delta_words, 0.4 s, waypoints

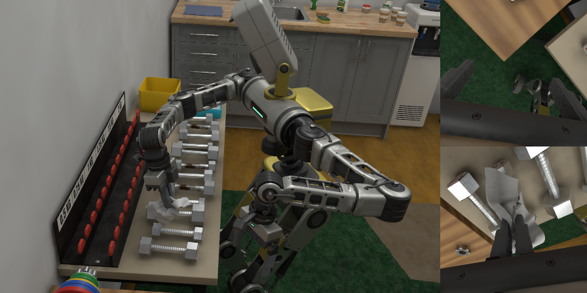R -104 811 1021, 22 97 -9, 34 0 94, 7. L 123 813 821, -12 99 -8, -54 0 84, 110. Base. Camera 942, 3 52 86, 100 -5 0

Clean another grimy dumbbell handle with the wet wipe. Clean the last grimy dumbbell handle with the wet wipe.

R down 1 tipaway 0 L right 0 B500500500
